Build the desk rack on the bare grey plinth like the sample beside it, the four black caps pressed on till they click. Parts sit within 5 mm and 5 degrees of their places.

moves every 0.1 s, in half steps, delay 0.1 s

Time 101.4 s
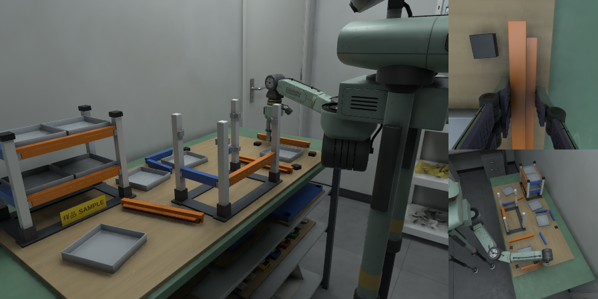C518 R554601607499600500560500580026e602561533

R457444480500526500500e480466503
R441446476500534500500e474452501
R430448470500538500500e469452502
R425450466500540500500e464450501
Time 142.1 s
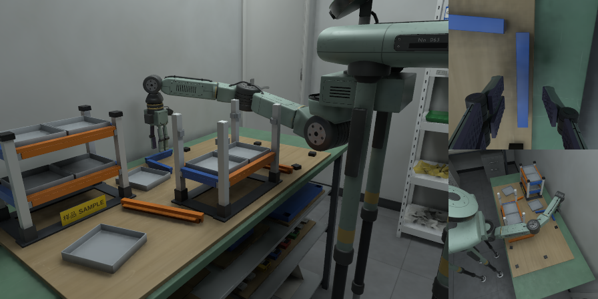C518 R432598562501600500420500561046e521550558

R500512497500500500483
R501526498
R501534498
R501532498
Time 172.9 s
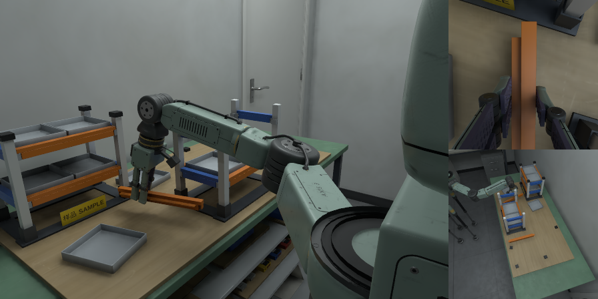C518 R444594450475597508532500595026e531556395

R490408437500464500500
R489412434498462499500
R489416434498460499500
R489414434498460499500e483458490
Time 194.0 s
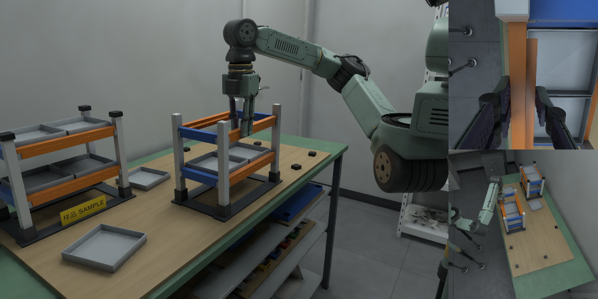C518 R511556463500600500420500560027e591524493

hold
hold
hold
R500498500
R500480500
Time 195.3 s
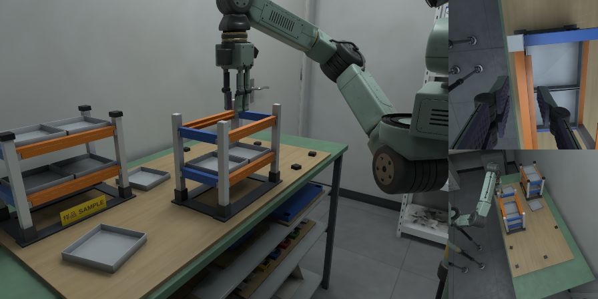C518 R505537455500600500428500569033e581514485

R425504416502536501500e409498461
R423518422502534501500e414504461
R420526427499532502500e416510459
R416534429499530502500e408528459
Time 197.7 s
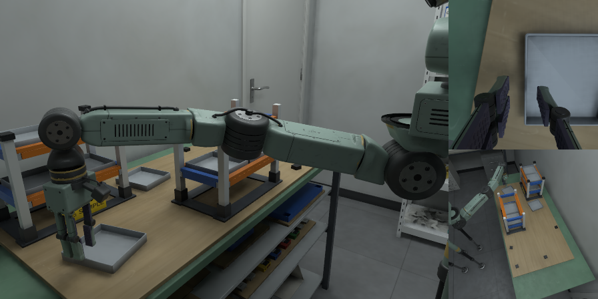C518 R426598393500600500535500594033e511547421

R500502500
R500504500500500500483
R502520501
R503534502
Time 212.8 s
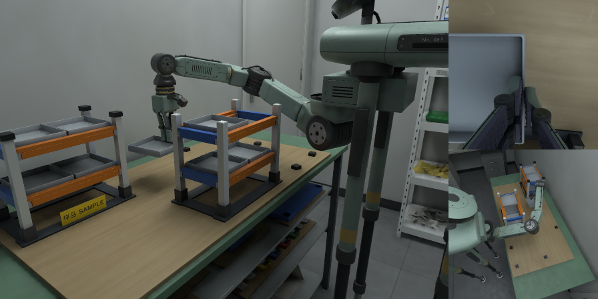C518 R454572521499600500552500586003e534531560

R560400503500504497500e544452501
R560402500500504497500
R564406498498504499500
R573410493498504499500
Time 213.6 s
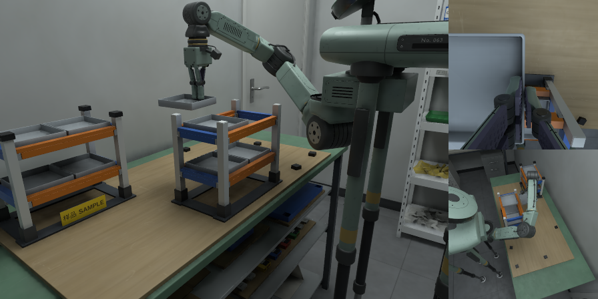C518 R482538519499600500556500583003e552516561

R612496464500504497500e570496517
R609506462498504496500e565502516
R604514461497504498500e562506517
R594520465e556510515
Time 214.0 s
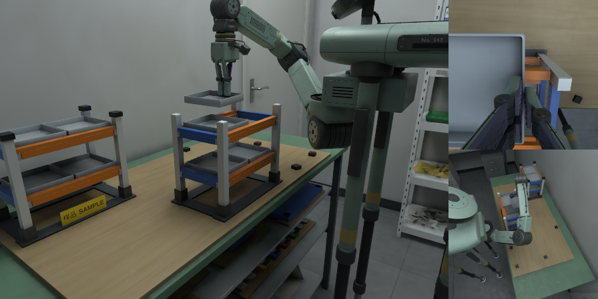C518 R504537512499600501558500581003e566515564

R572524474498502499500
R545524484
R519516492
hold
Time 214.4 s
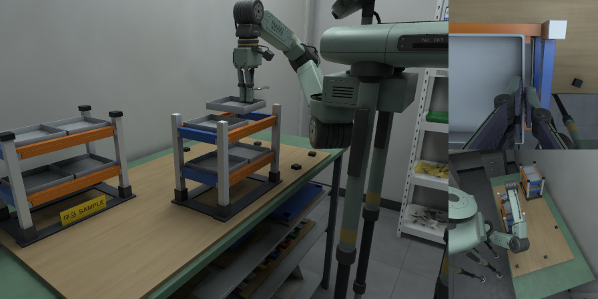C518 R519542506500600501559500580003e576517567

R500500500
hold
R502500501
R506500505498502503500
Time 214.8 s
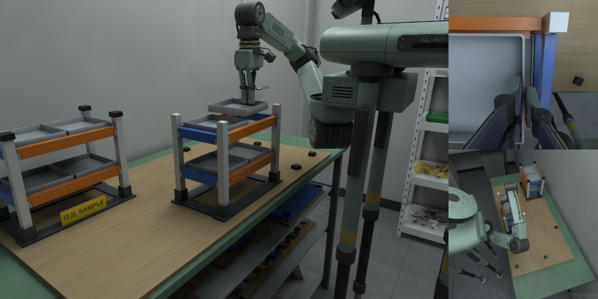C518 R519542506500600500560500580003e576517567

R510502510496502502500
R514504518496502502500
R514506521
R512508517
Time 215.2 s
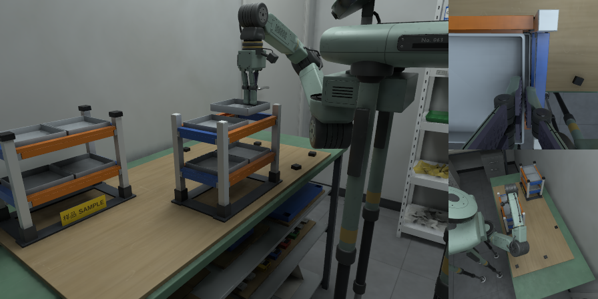C518 R522543509499600498561502580003e578520569

R508510509
R504512505
R500512503
R498514499
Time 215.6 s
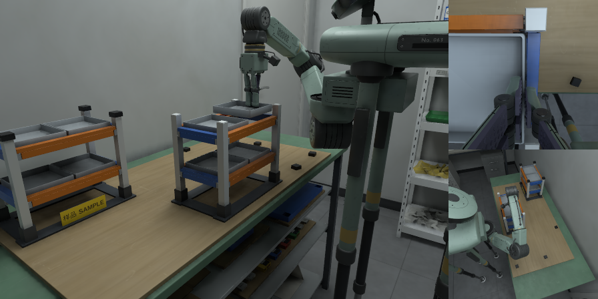C518 R523545511499600498561502580003e581523570

R498514496
R500514497
R500516500
R500516500
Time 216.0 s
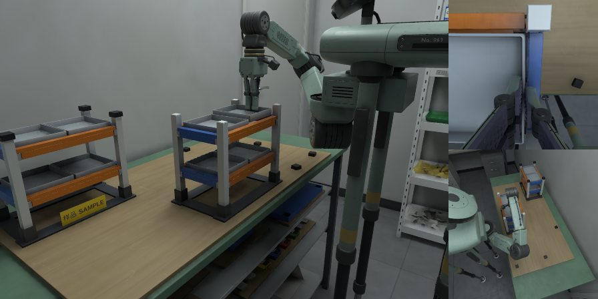C518 R523548510499600498560502580003e581524571

R498514499
R498508499
R500502500
hold
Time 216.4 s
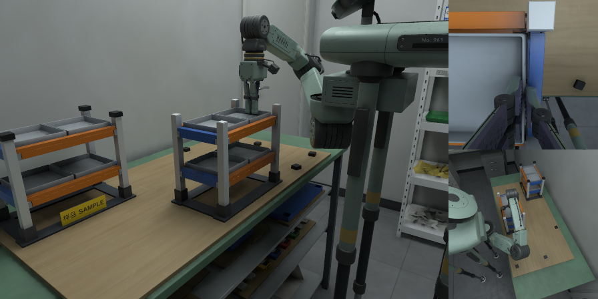C518 R523551510499600498561502580003e581525572

hold
R500500500500500500511
hold
hold
hold
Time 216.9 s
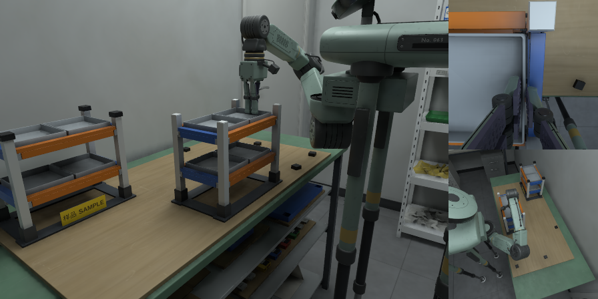C518 R523550510499600498561502580013e581525571

R502500501
R502482501
R502464501
R502450507
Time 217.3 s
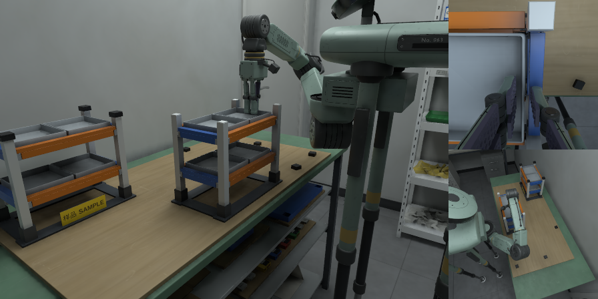C518 R523549510499600498561502580017e581525571

R507454520500498500540
R516468545
R527488568501498498500e552518507
R532508587501498498500e589518502
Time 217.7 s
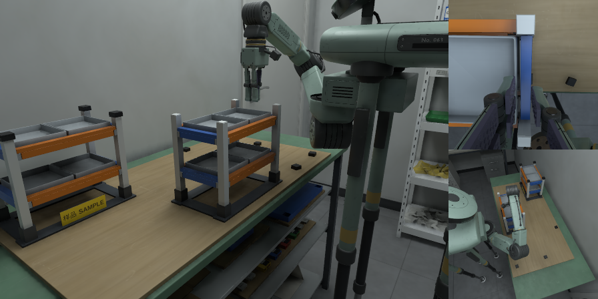C518 R525540514498600498560502580022e582523571

R533524595e604520495
R533536600500498500500e599530495
R530544600503498500500e589534492
R525550596503498500500e584520481
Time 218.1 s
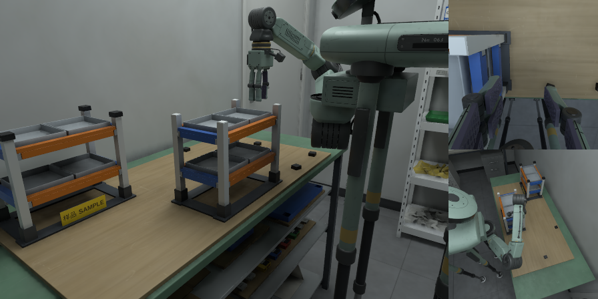C518 R531544533499600498559502581055e601529571

R520554593503498500500e581502469
R516558592e574494465
R510562593503498500500e552506477
R506564592e538506483
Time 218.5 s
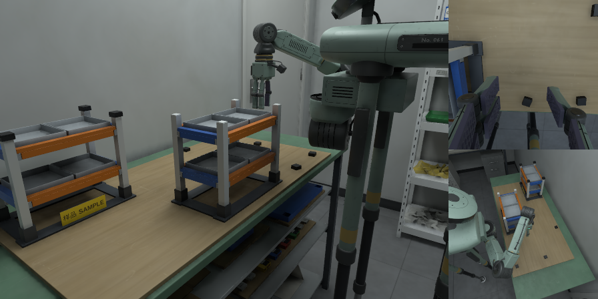C518 R536555553500600498558502582057e618531566

R503564590502498501500e525516494
R501564591502498501500e514528505
R499566592e503536512
R497566593503498500500e501514506
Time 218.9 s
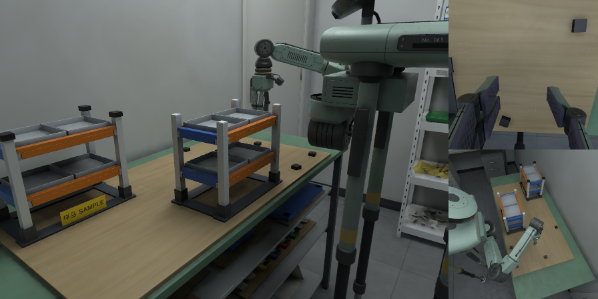C518 R537568571500600498557502582057e623535564

R499564592e496508505
R498564589e490520513
R497568588e486534519
R496568582503498500500e482536521
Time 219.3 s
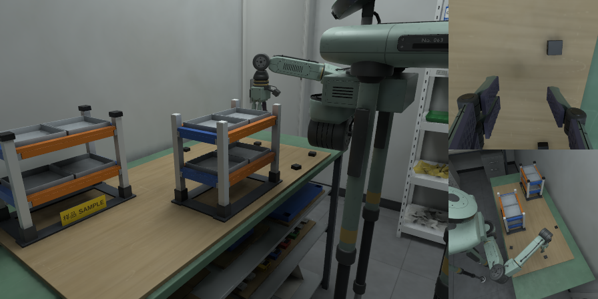C518 R537582590500600499556501583057e622539566

R497564570e484534518
R496554549
R496542529
R496524512
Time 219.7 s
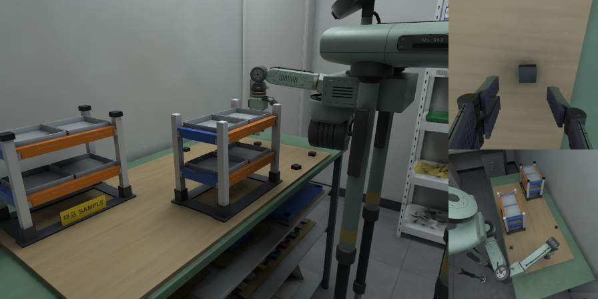C518 R537595605500600499555501583057e619546570

hold
hold
hold
R498516499500498500483
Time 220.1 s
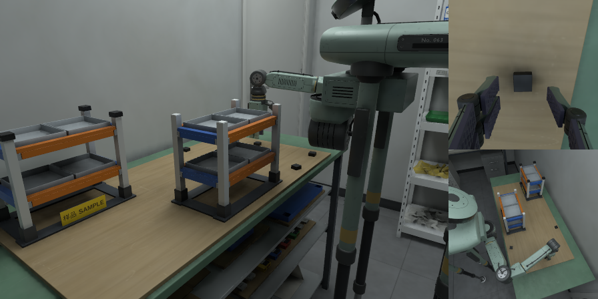C518 R537598606500600500555500583057e619548571

R497530498500496500500
R497538498
R498534499
R500532500e506510499
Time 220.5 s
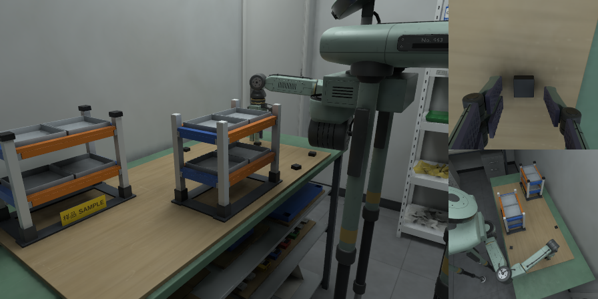C518 R536603606500600500554500584042e619552571

R500526500
R500512500
hold
hold
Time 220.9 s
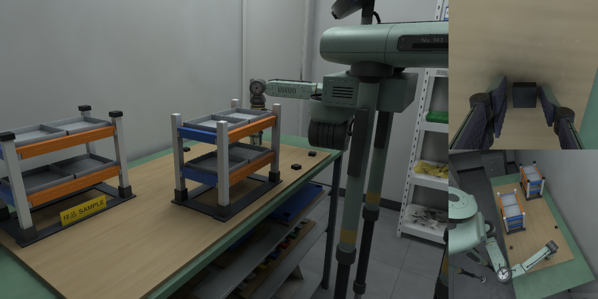C518 R536608606500600500554500584040e620553571

R500500500500500500477
hold
hold
hold
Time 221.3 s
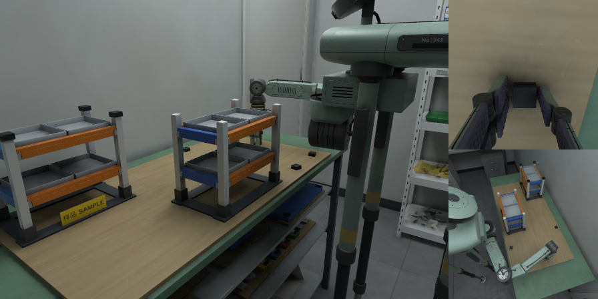C518 R536608606500600500554500584032e620553571

hold
hold
hold
hold
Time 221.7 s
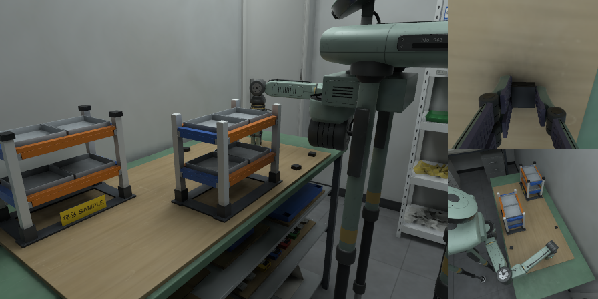C518 R536608606500600500554500584026e620553571

R500478500
R498454499
R494434491
R488428479e494462495
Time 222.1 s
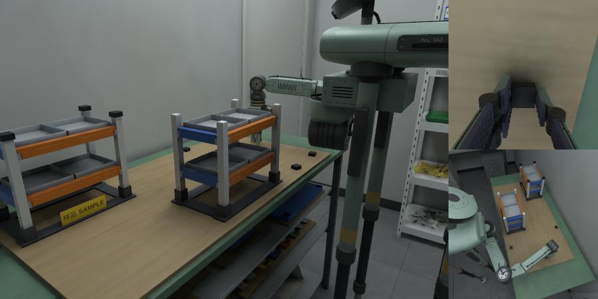C518 R536600605500600500554500584026e619549571

R477422458e489454494
R466420439500500500500e481450496
R458422429e475452496
R458422426e472454497
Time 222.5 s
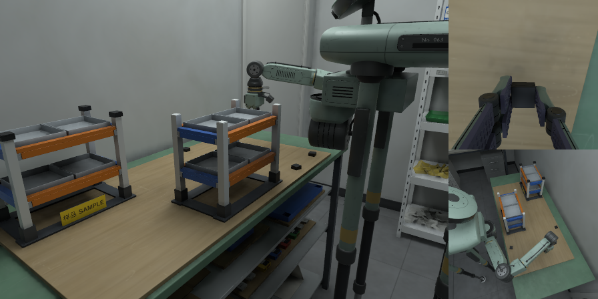C518 R531586596500600501554499584026e617542570

R458422423497502500500e468452496
R457426425e464452495
R454426425500502500500e459450494
R455424426500502500500e454448491
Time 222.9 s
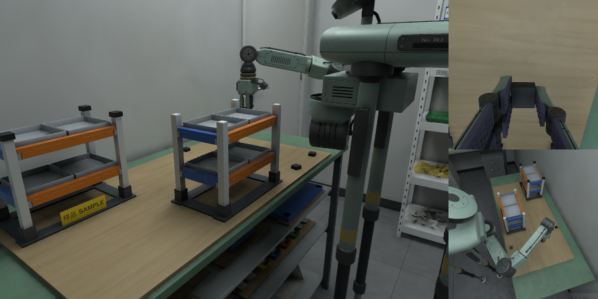C518 R522570580500600500555500584026e610532569

R456424429e454450488
R456422429497502500500e448454489
R454422428497504500500e437472500
R457422428500504500500e437472498
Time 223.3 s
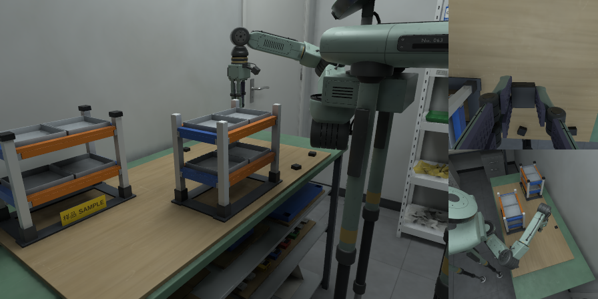C518 R512552564500600500556500583026e598520567

R461424423500504500500e438466489
R467430418e440474490
R477442408498504499500e448476489
R492462404498504499500e466474485
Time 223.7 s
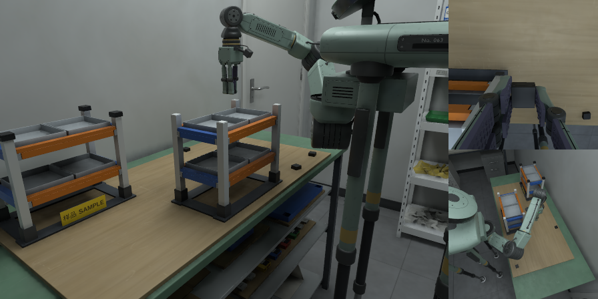C518 R505539549500600500558500582026e588515565

R509484402e485480486
R519500404499502502500e491494496
R520514427e488512509
R516518452e484524518
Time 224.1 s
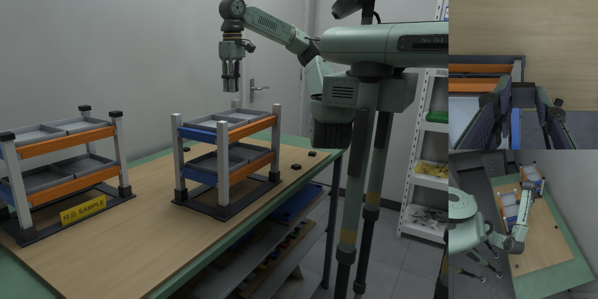C518 R507536529500600501560500580026e583511563

R508514479e486520515
R505506494498500499500e492510507
hold
hold
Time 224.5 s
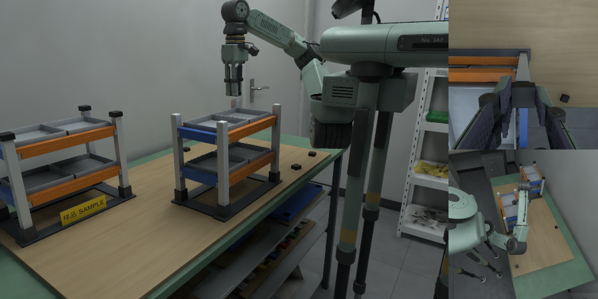C518 R509538525500600499560500580026e581515565

R499504502
R497508500
R498512499503500500500
R500514500
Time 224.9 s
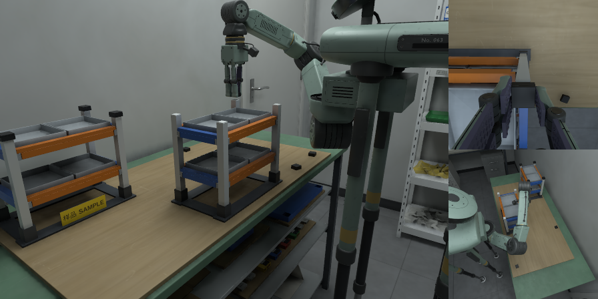C518 R509539525500600500560500580026e581515566

R500516500500500500500
R500516500
R500518500
R500520500
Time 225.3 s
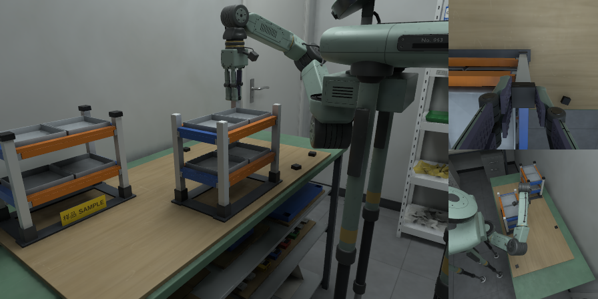C518 R509542525500600500560500580026e581516566

R499520502
R499520502
R499520502
hold
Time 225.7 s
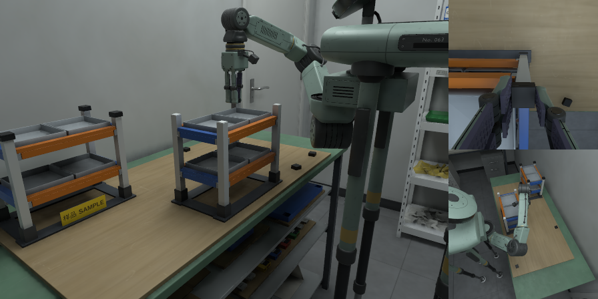C518 R509544525500600500560500580026e581517567

R499520502
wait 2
R499512502
R499504502
R499496502
R500490500
